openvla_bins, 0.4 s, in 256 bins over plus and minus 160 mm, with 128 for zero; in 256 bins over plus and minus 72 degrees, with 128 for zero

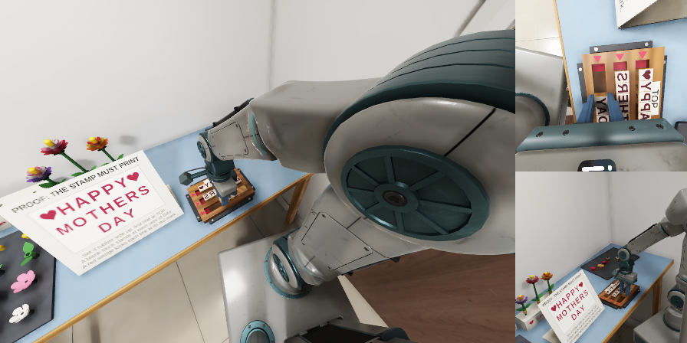R -115 87 558, -10 67 74, -56 -65 51, 23. Camera 532, 0 -62 -79

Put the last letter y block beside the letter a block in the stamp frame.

128 128 128 128 128 128 76
